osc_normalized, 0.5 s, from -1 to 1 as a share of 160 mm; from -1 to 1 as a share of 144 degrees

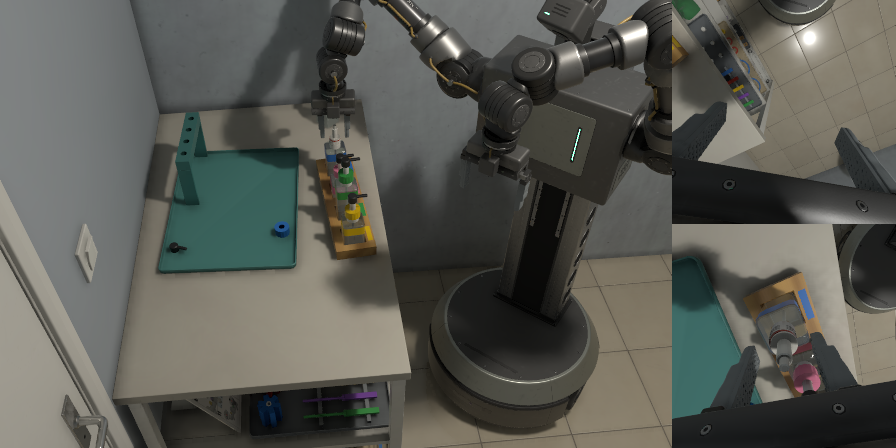R 299 -499 156, 0 0 -100, -60 80 0, 53. L 457 23 333, 0 0 -100, 0 100 0, 110. Base. Camera 1453 423 1289, -55 -44 -71, -60 80 -4

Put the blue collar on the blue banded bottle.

[0.173, 0.010, 0.342, 0.001, 0.000, 0.076, 0.04, 0.000, 0.000, 0.000, 0.000, 0.000, 0.000, -1.00, 0.000, 0.000, 0.000]
